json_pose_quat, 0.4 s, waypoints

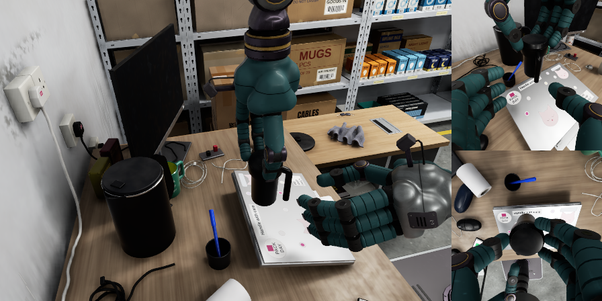R 793 -129 279, -1 -1 -100, -9 -100 2, 72, tips 0 -51 231, 37 28 234, 0 49 234, -37 38 235. L 695 -26 222, 72 -58 -38, -63 -78 0, 92, tips 0 62 232, 37 -58 235, 0 -58 235, -37 -58 235. Camera 987 419 682, -16 -82 -55, -98 22 -4
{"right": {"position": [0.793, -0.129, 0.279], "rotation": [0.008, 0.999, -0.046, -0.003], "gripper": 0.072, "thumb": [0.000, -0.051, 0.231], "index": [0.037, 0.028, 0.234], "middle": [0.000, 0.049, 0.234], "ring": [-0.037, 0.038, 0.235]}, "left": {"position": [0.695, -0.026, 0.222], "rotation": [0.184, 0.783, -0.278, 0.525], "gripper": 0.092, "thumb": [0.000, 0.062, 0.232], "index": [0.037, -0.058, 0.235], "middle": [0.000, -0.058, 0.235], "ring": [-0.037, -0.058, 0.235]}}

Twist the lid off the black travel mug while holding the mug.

{"right": {"position": [0.798, -0.116, 0.279], "rotation": [0.003, 0.999, -0.043, -0.004], "gripper": 0.057, "thumb": [0.000, -0.013, 0.219], "index": [0.037, 0.010, 0.228], "middle": [0.000, 0.030, 0.230], "ring": [-0.037, 0.017, 0.228]}, "left": {"position": [0.699, -0.028, 0.215], "rotation": [0.193, 0.772, -0.277, 0.538], "index": [0.037, -0.059, 0.235], "middle": [0.000, -0.059, 0.235], "ring": [-0.037, -0.059, 0.235]}}
